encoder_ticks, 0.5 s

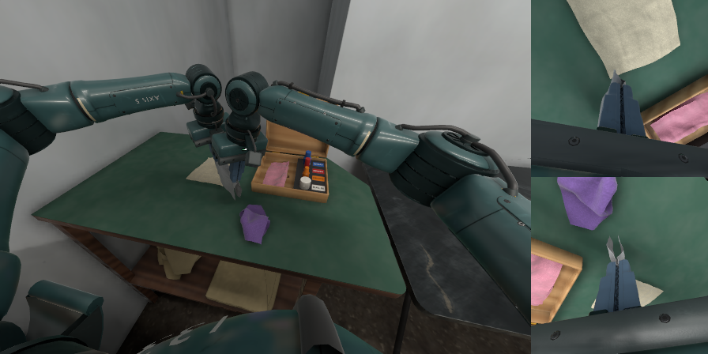R joints 93 -8 -78 71 88 -88 34, 440 170 123, 7 24 -97, -71 69 12, 2. L joints 108 47 -100 94 -90 90 93, 524 259 119, 18 11 -98, 72 -70 5, 2. Torso joints 267. Base. Head 13 39. Camera 113 19 406, 76 17 -63, 22 -98 0
3106,1955,1163,2858,3046,1051,2439,2,3271,2578,913,3120,1027,3069,3103,2,267,0,0,2048,2191,2492

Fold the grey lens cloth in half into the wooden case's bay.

3109,1965,1166,2842,3005,1072,2613,3,3246,2498,934,3014,1003,3008,2892,3,267,0,0,2048,2193,2492
